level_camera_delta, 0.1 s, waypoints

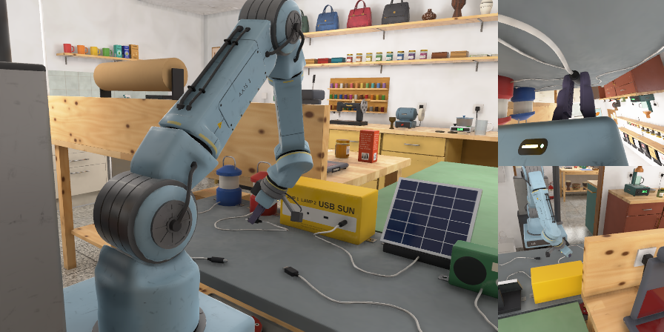R 17 314 944, -47 86 20, -39 0 -92, 11. Base. Camera 379, 0 18 98, 100 -2 0

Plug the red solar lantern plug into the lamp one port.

R505495505500518500489 B500500500
